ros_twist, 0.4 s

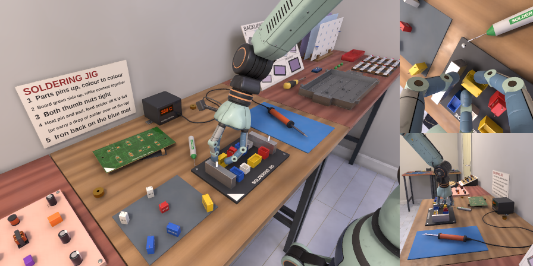R 363 91 868, 3 42 -91, -7 -90 -42, 27, tips 0 -21 146, 19 11 146, -19 11 146. Base. Camera 81 491 1269, 55 -62 -56, -76 -65 -2

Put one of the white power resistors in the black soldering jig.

twist: {linear: {x: 0.000, y: 0.000, z: 0.010}, angular: {x: 0.00, y: 0.00, z: 0.00}}
gripper: {position: 0.028}
thumb: {thumb_x: 0.000, thumb_y: 0.000, thumb_z: -0.001}
index: {index_x: 0.000, index_y: 0.000, index_z: 0.000}
middle: {middle_x: 0.000, middle_y: 0.000, middle_z: 0.000}
cmd_vel: {linear: {x: 0.000, y: 0.000}, angular: {z: 0.000}}
